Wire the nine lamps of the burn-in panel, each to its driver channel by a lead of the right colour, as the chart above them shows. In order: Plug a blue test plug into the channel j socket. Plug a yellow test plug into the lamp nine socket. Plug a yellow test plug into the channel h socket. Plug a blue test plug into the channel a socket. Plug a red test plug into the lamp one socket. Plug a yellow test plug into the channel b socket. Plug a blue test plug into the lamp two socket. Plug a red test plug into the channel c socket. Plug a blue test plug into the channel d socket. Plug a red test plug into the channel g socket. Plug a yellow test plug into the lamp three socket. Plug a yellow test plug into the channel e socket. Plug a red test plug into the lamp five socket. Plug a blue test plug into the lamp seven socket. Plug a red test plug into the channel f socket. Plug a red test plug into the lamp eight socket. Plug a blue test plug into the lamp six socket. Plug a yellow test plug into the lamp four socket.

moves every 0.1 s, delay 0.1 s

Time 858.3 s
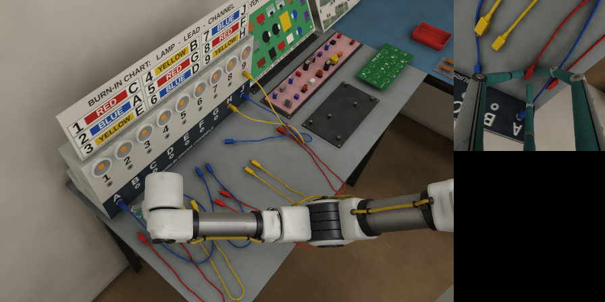C555 R452734352477595521433500425028t500480699i519511700m483510700e557687328

R500478499t500506499i493496498m507496498
R500488499t500500501i500500501m499500500
Rt500497501i502501501
hold
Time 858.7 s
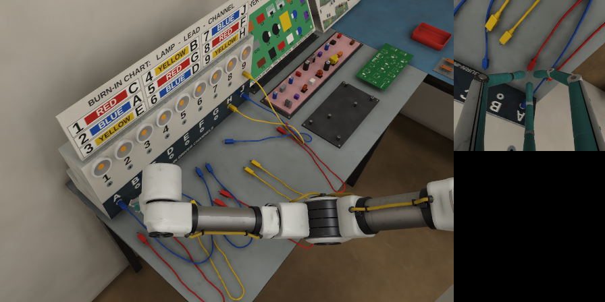C555 R452727352477595521433500425021t500483699i515509699m486508699e556685329

Rm499501501
R500500499
R501505498500499500500
R502512497500497500500
R503519496500495500500
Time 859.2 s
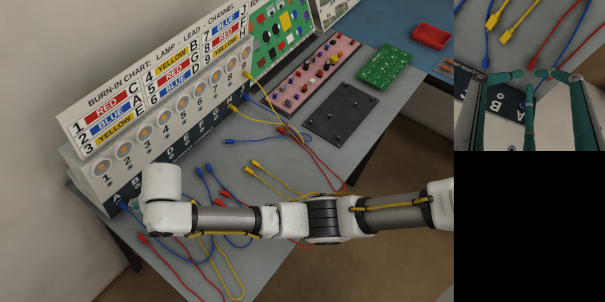C555 R452727352477595521433500425025t500481700i516509699m483510700e556685329

R503523496500494500500
R502521497500495500500
R501517498
R500511499
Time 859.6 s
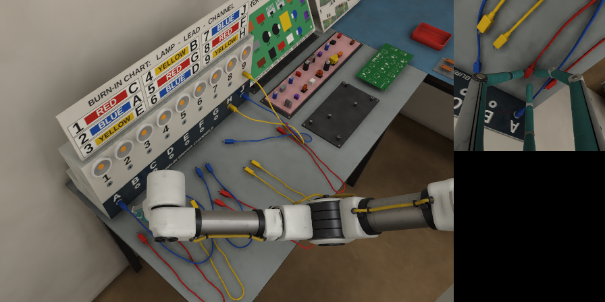C555 R453735351476595519438500421025t500481700i516509699m483510700e559687329

R500507499
hold
Ri502501502
hold
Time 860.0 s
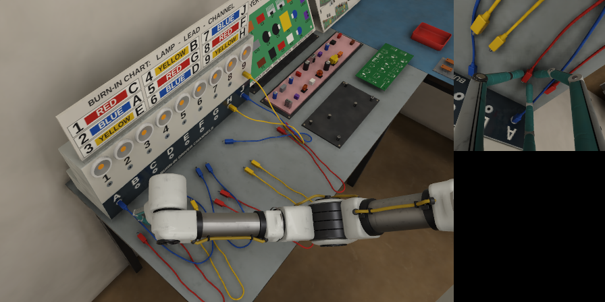C555 R453737351475595519439500421024t500481700i514508698m483510700e559688329

Rt500505500i500499502m505497500
Ri499499502
Rt500505500i499499502m505497500
Rt500499500i503501502m505497500
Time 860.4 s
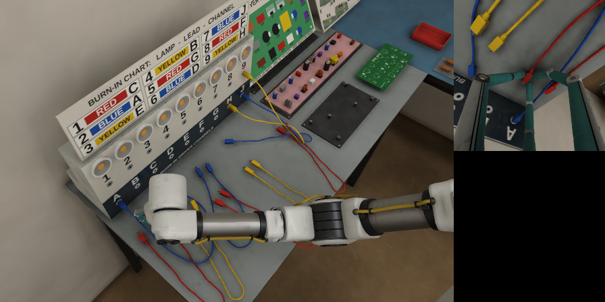C555 R453737351476595519439500421017t500484700i512507698m487508700e559688329

Rt500505499i499498500m505496498
Rt500508498i496496499m506495497
R501503499503500503500t500508497m504497497
R503504498508501510500i496496499m504496498
